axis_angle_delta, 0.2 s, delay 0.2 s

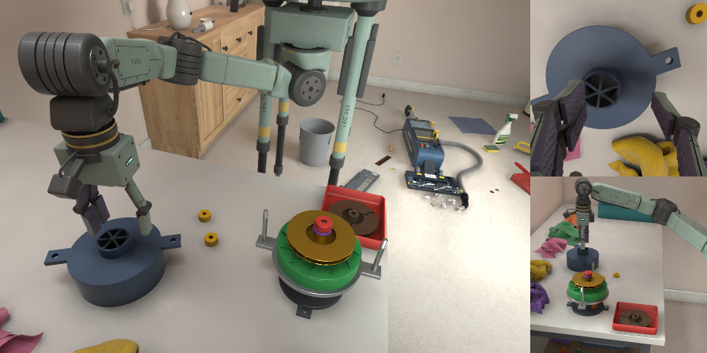R 831 -142 124, -1 1 -100, -18 98 1, 68. Base. Camera 1104 176 489, -77 -23 -59, -32 95 4

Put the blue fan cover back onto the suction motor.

position: 0.7 -2.2 -1.9; rotation: -0.01 -0.03 1.00 20.4
base: 0.0 0.0 0.0
